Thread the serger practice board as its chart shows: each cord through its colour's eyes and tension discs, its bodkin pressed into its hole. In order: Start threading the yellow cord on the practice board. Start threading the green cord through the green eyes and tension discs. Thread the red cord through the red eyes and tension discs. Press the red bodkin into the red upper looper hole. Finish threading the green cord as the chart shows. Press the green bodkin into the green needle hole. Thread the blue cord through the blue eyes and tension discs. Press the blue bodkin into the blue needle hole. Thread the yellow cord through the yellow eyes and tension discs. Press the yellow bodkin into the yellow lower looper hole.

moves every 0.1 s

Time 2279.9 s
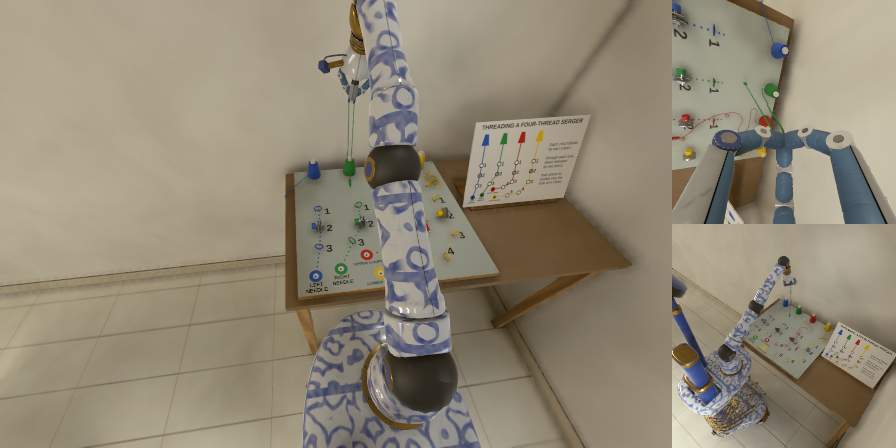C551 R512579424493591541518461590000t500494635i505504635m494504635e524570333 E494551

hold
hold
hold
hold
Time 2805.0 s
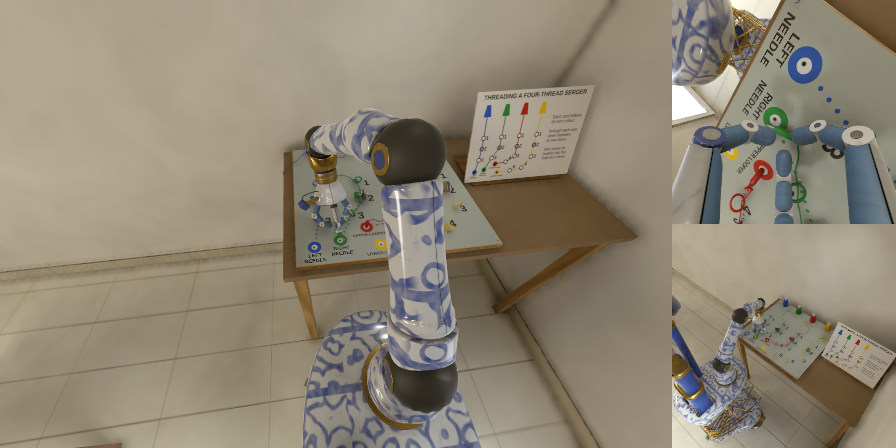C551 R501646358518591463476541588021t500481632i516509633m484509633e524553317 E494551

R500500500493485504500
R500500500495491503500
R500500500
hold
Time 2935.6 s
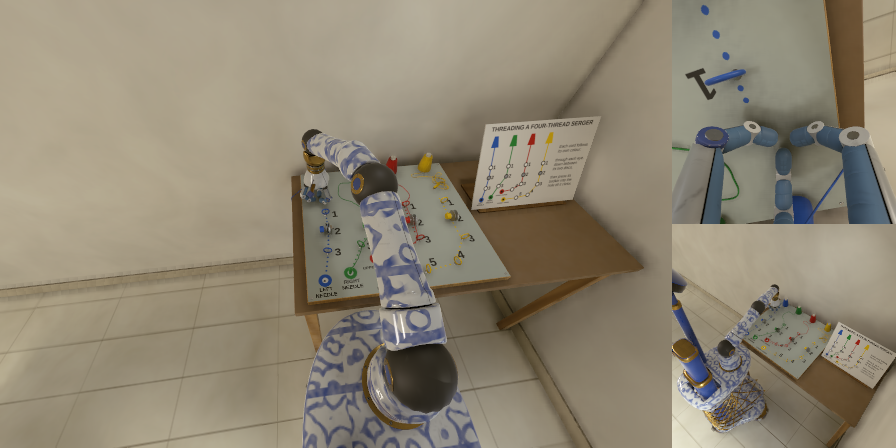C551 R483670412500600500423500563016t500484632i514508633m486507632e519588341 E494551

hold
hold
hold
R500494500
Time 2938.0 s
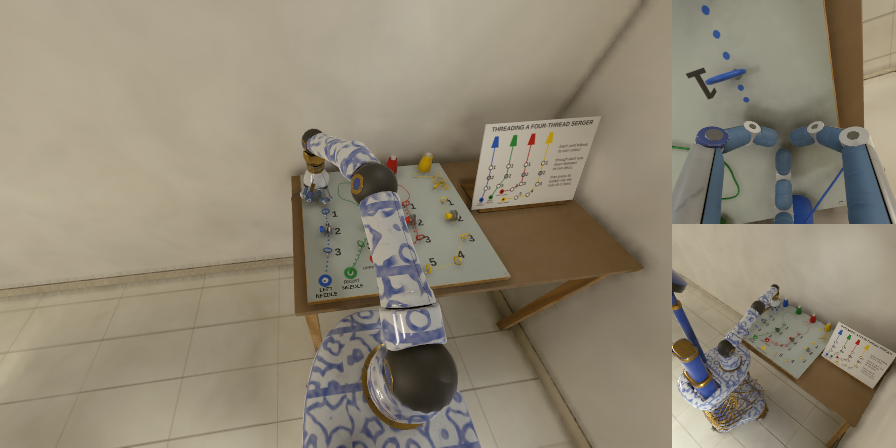C551 R483670412500600500423500563016t500484632i514508633m486507632e519588341 E494551

R500491500
R500498500
R500506499
R500511499
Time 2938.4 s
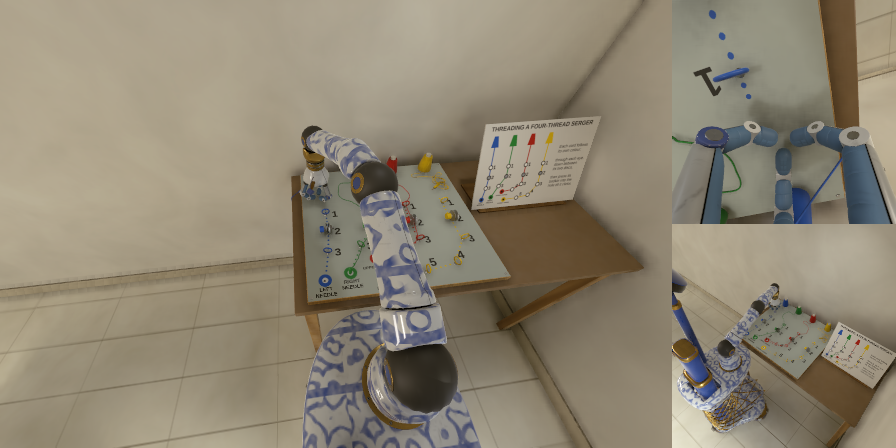C551 R483668412500600500423500563016t500484632i514508633m486507632e519588341 E494551

hold
R500502500
hold
hold
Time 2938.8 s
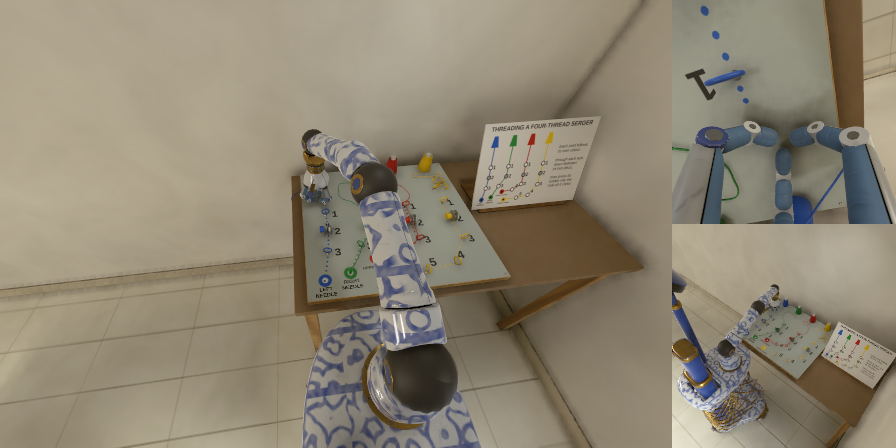C551 R483670412500600500423500563016t500484632i514508633m486507632e519588341 E494551

hold
hold
hold
hold
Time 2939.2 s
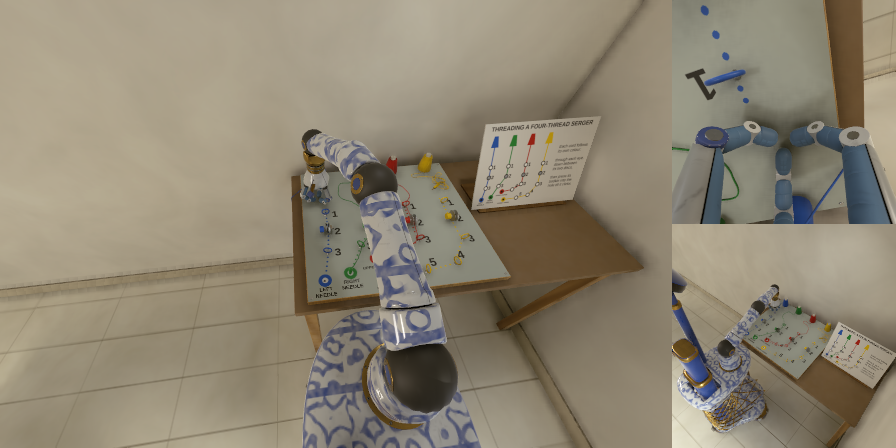C551 R483670412500600500423500563016t500484632i514508633m486507632e519588341 E494551

R500494500
R500489500
R500491500
R500498500
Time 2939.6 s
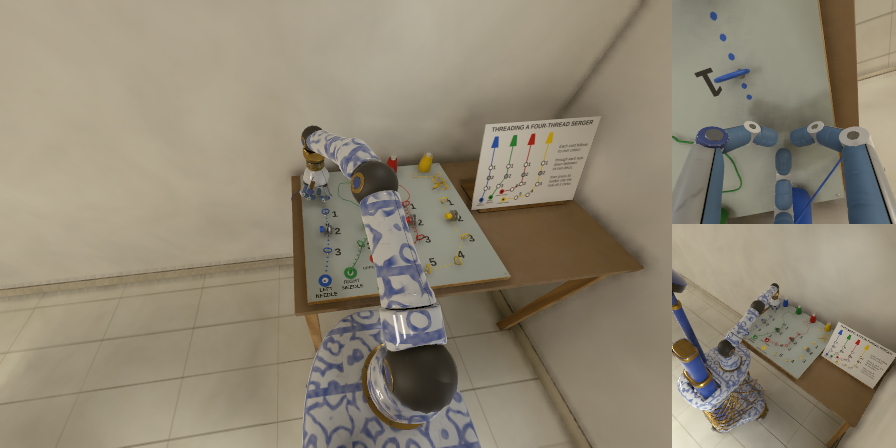C551 R483667412500600500423500563016t500484632i514508633m486507632e519587341 E494551

R500506500
R500510500
R500508500
hold
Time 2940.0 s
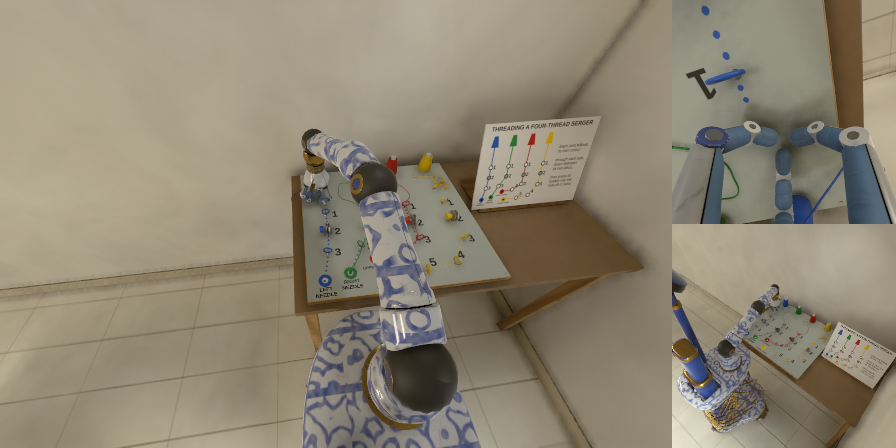C551 R483670412500600500423500563016t500484632i514508633m486507632e519588341 E494551

hold
hold
hold
hold
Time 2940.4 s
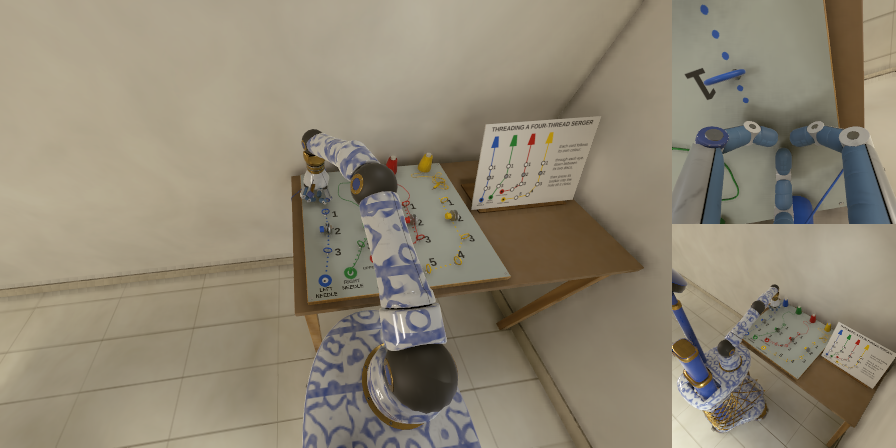C551 R483670412500600500423500563016t500484632i514508633m486507632e519588341 E494551

hold
R500494500
R500489500
R500491500
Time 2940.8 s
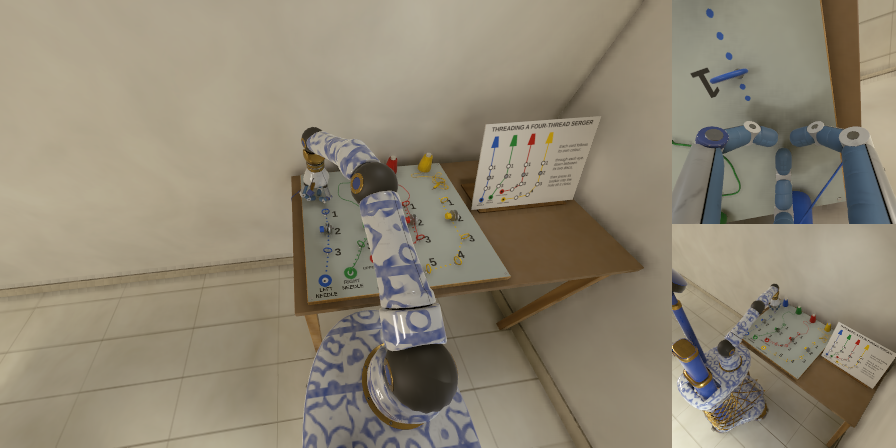C551 R483668412500600500423500563016t500484632i514508633m486507632e519587341 E494551

R500498500
R500506500
R500510500
R500507500
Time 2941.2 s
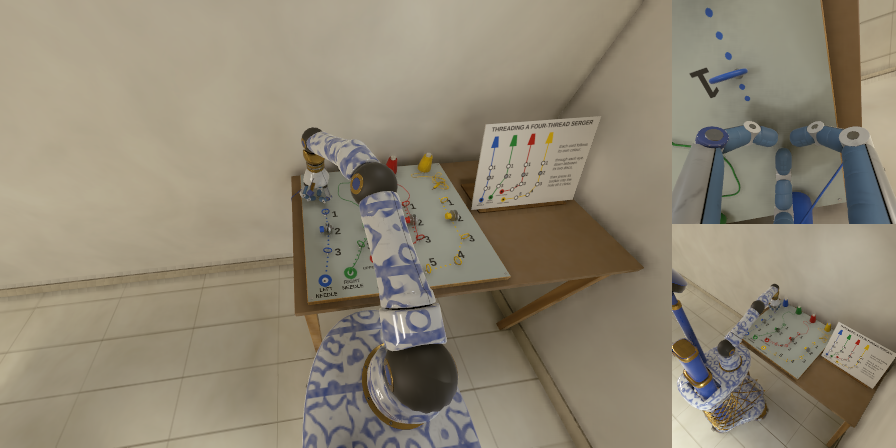C551 R483670412500600500423500563016t500484632i514508633m486507632e519588341 E494551

hold
hold
R500500500
hold
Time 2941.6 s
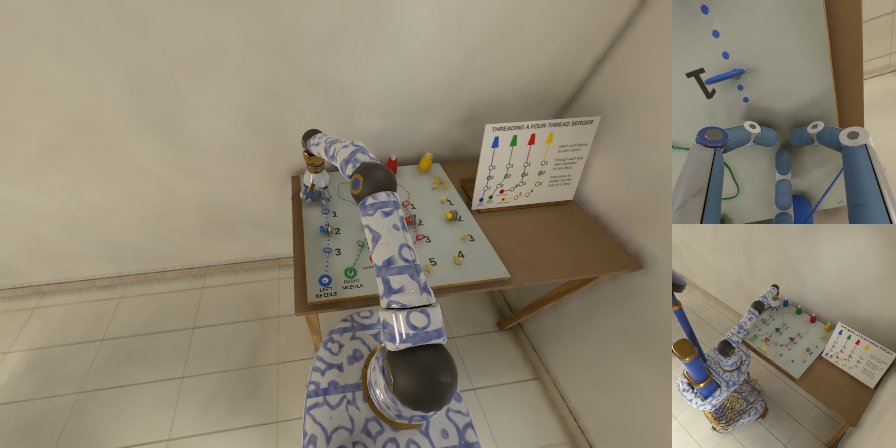C551 R483670412500600500423500563016t500484632i514508633m486507632e519588341 E494551

hold
hold
hold
hold
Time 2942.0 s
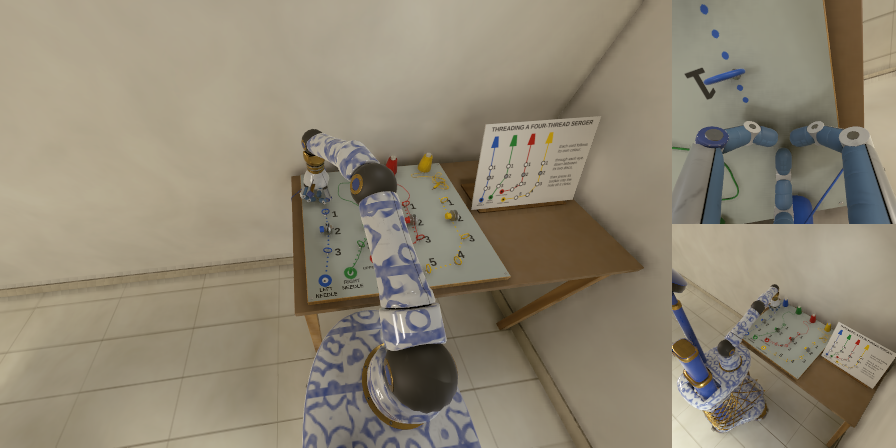C551 R483670412500600500423500563016t500484632i514508633m486507632e519588341 E494551

hold
hold
hold
hold
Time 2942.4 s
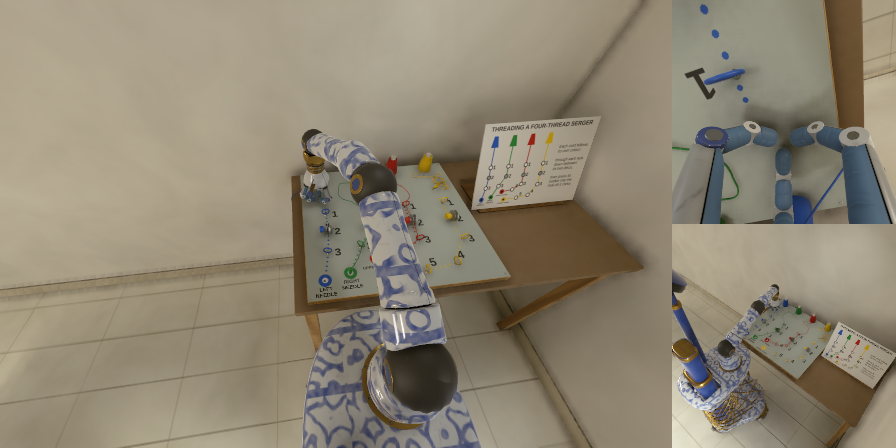C551 R483670412500600500423500563016t500484632i514508633m486507632e519588341 E494551

R501494500
R501489500
R500492500
hold
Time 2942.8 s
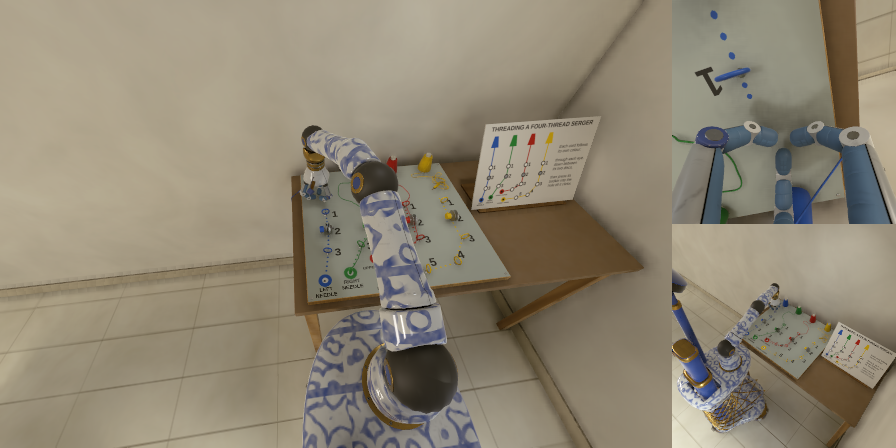C551 R483667412500600500423500563016t500484632i514508633m486507632e519587341 E494551

R500506499
R500510499
R500507500
hold
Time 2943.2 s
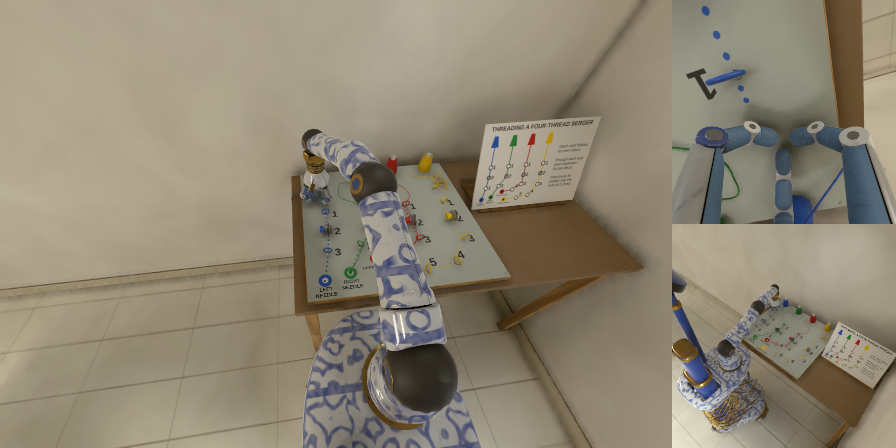C551 R483670412500600500423500563016t500484632i514508633m486507632e519588341 E494551

R500500500
hold
hold
hold
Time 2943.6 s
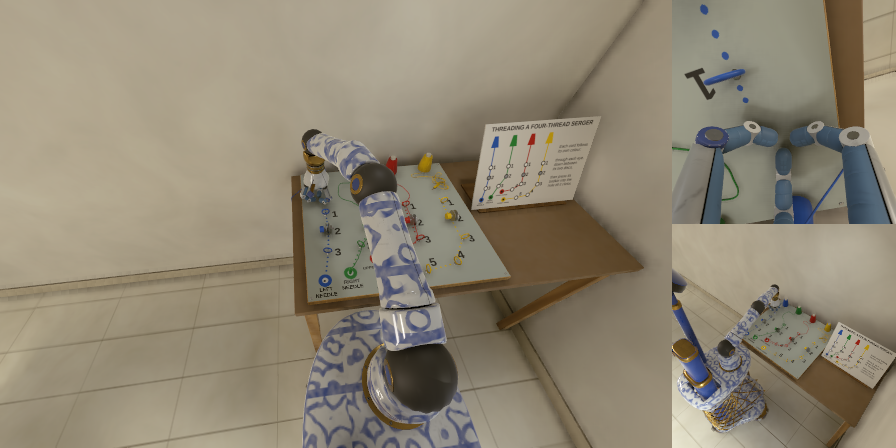C551 R483670412500600500423500563016t500484632i514508633m486507632e519588341 E494551

hold
R500494500
R500489500
R500491500
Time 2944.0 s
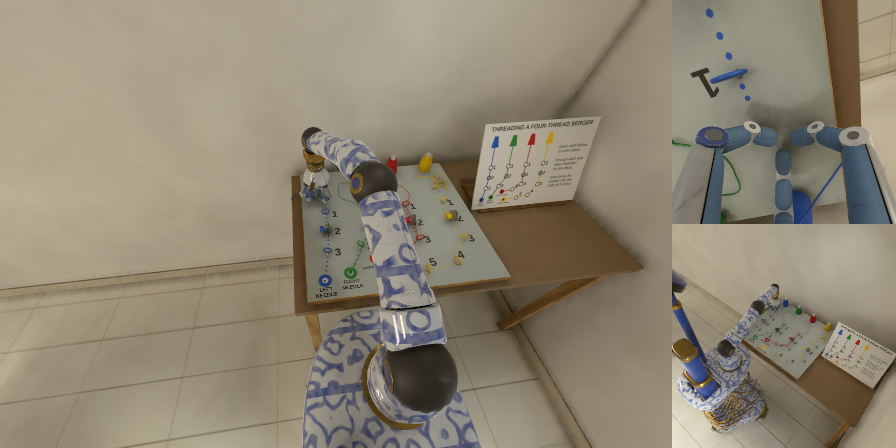C551 R483668412500600500423500563016t500484632i514508633m486507632e519587341 E494551

R500498500
R500506500
R501510500
R500507500
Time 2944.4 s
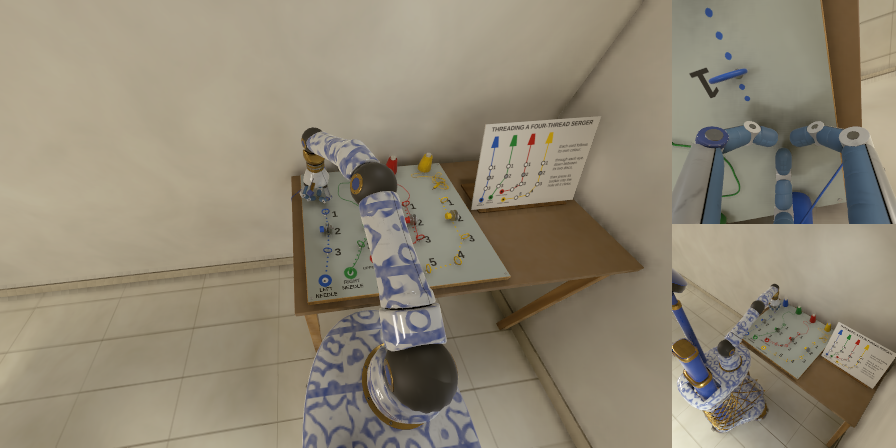C551 R483670412500600500423500563016t500484632i514508633m486507632e519588341 E494551

R500502500
hold
hold
hold
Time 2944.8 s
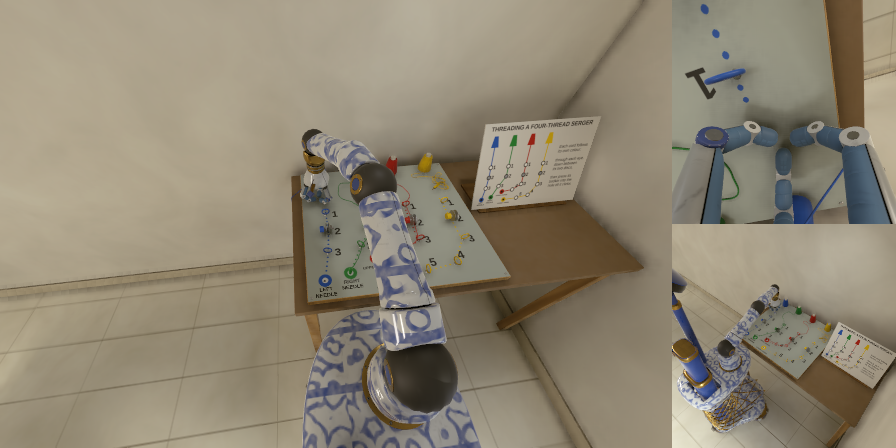C551 R483670412500600500423500563016t500484632i514508633m486507632e519588341 E494551

hold
hold
R500494500
R500489500
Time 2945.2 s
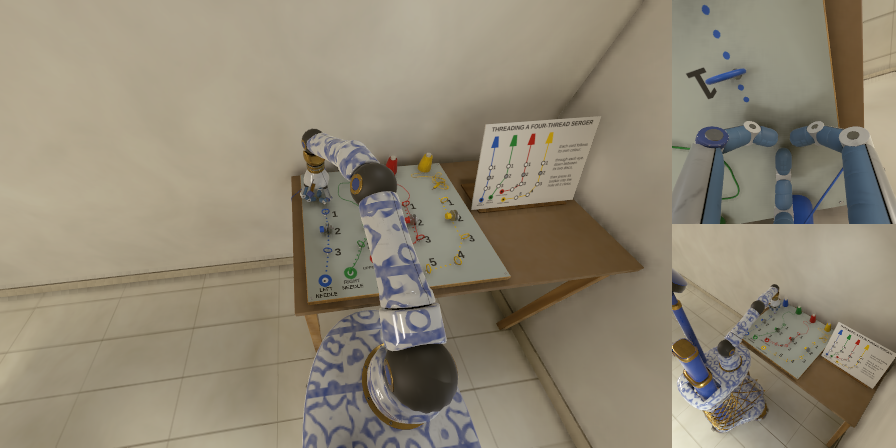C551 R483669412500600500423500563016t500484632i514508633m486507632e519588341 E494551

R500492499
hold
R500506500
R500510501
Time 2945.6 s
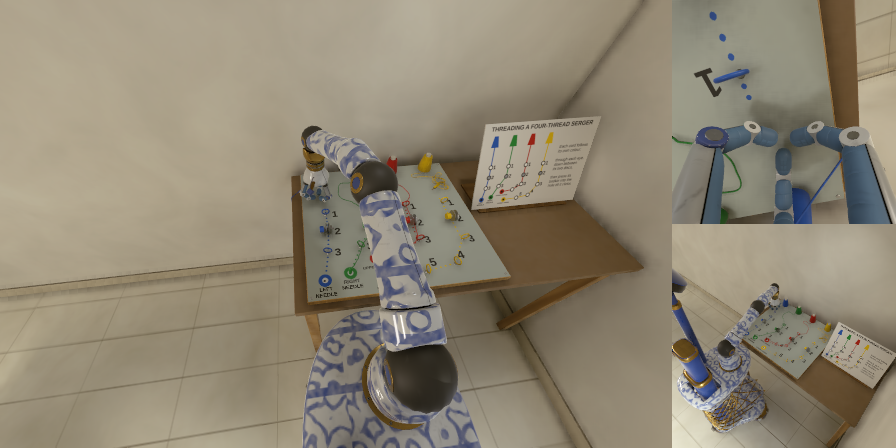C551 R483668412500600500423500563016t500484632i514508633m486507632e519587341 E494551

R500508500
hold
hold
hold
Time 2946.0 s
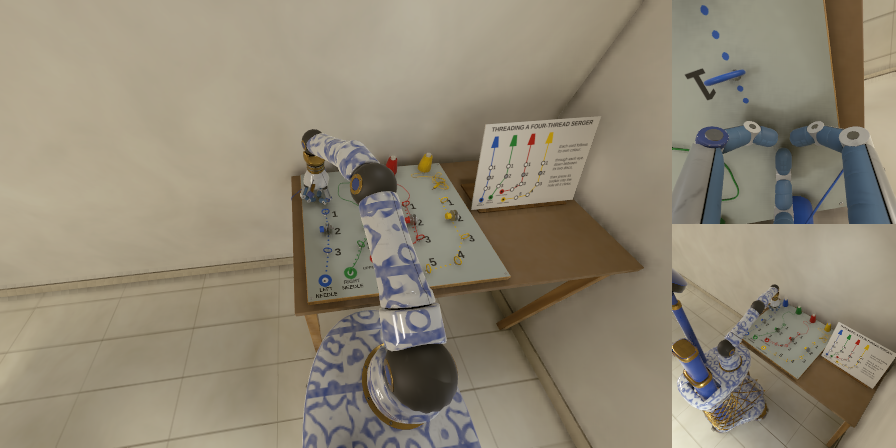C551 R483671412500600500423500563016t500484632i514508633m486507632e519588341 E494551

hold
hold
hold
R500494500
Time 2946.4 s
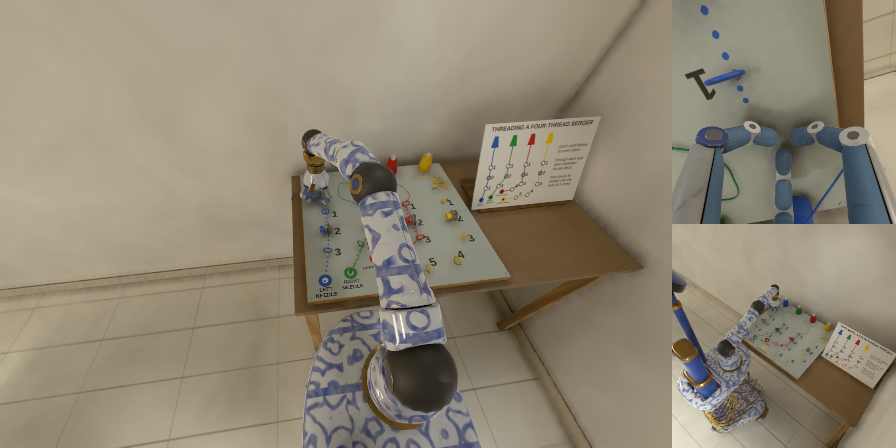C551 R483670412500600500423500563016t500484632i514508633m486507632e519588341 E494551

R499489499
R492491489
R484497479
R480499475
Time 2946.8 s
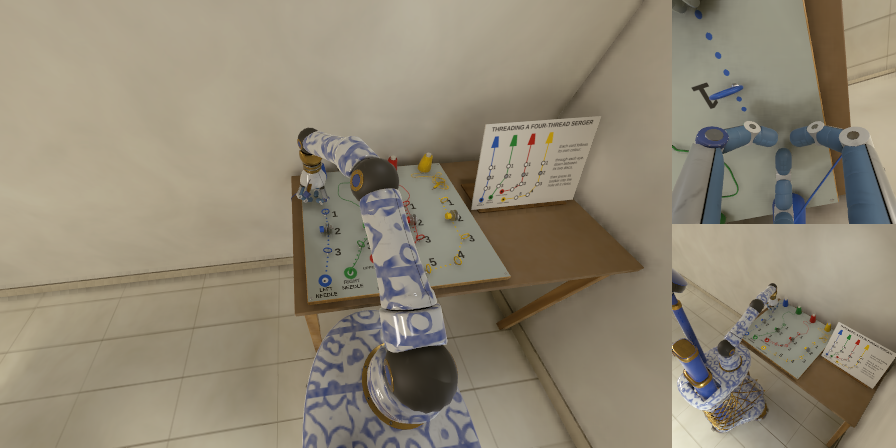C551 R480667407500600501423500563016t500484632i514508633m486507632e518583339 E494551

R481500476
R489505485
R496510495
R500508500
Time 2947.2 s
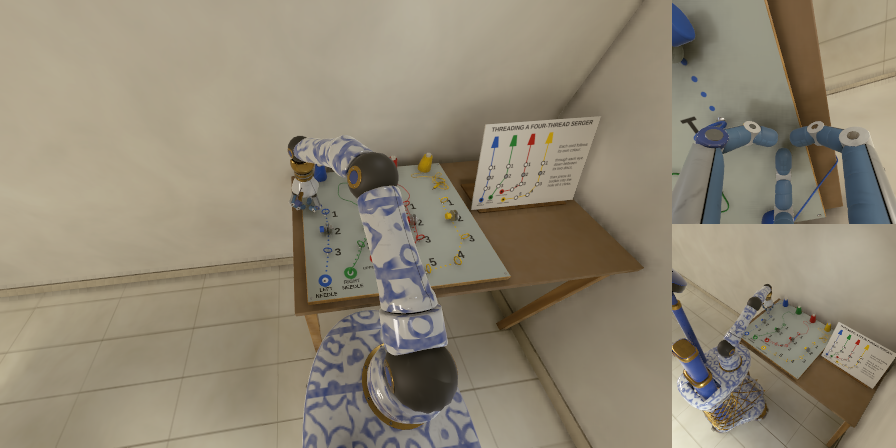C551 R474670400500600501423500564016t500484632i514508633m486507632e517579337 E494551

hold
hold
hold
hold
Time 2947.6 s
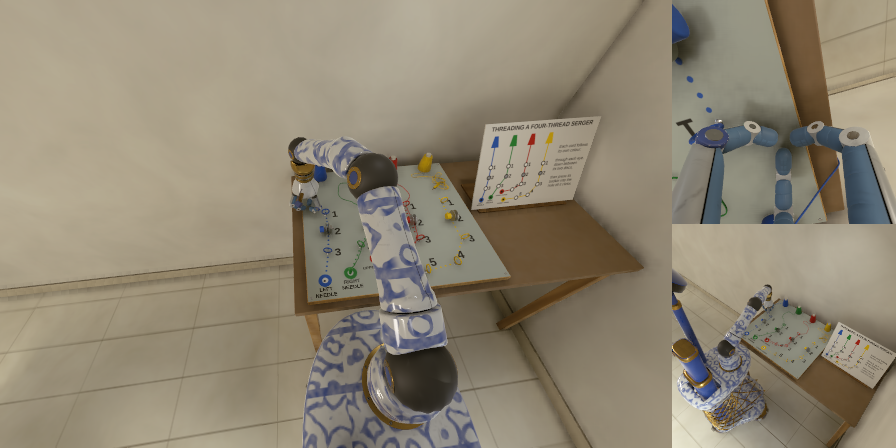C551 R475670401500600500423500563016t500484632i514508633m486507632e517580337 E494551

hold
hold
R500494500
R500489500
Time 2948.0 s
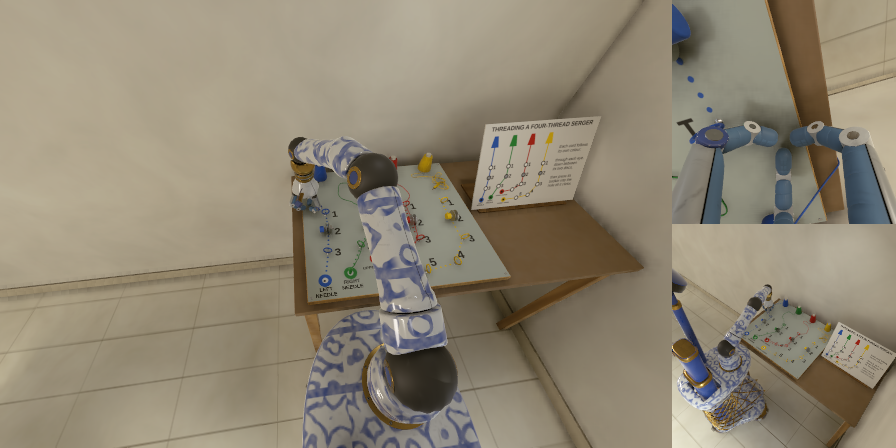C551 R475669401500600500423500563016t500484632i514508633m486507632e517579337 E494551

R500492499
hold
R500505500
R500510500
